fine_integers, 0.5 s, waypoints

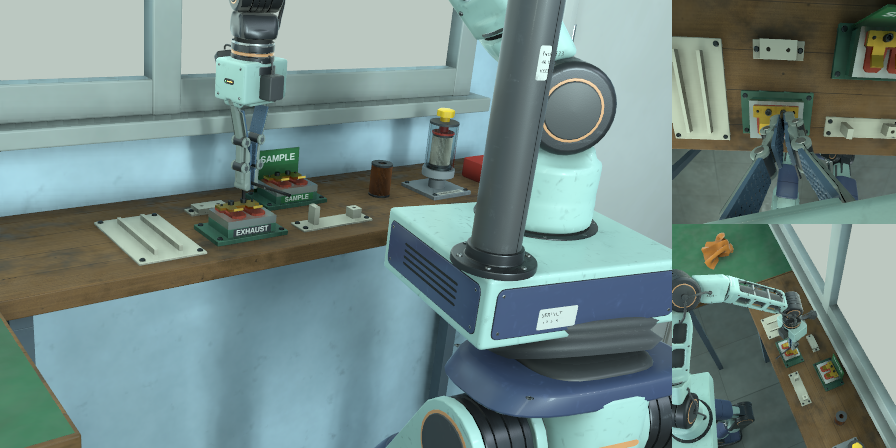R 422 243 87, 1 0 -100, 50 -87 0, 4. Camera -705 610 454, 85 -40 -35, -39 -92 8
42173,24323,8690,30315,8139,139,396

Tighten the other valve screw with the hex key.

42333,24113,9407,26403,16986,144,0
